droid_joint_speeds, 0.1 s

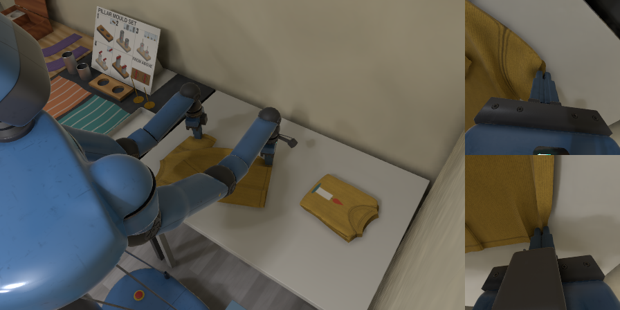R joints -9 47 46 0 -93 -108, 686 -124 15, 1 0 -100, 90 44 1, 5. L joints -3 33 73 0 -105 -61, 624 187 17, 1 0 -100, 90 44 1, 4. Torso joints 612. Base. Camera -83 -667 1129, 48 45 -75, 63 -77 -6

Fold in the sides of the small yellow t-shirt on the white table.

[0.00, -0.09, 0.23, 0.01, -0.08, 0.00, 0.93, -0.01, -0.03, 0.20, 0.00, -0.12, 0.01, 1.00, 0.001, 0.000, 0.000, 0.00]
